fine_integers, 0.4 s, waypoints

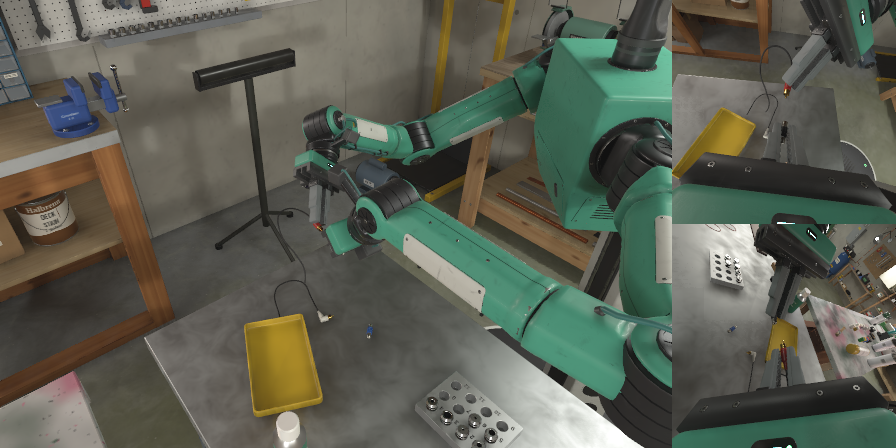R 610 194 205, -5 85 -52, 60 44 67, 9. L 561 264 201, 39 -50 -77, -78 -62 1, 9. Camera 488 916 750, 10 -79 -61, -99 -11 -1
61021,19440,20489,-7525,-23508,-12982,940,56068,26407,20059,24338,-11685,8709,932

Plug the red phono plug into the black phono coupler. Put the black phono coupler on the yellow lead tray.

61025,19419,20483,-7526,-23494,-12979,9,57200,25270,20951,24062,-12009,8760,31
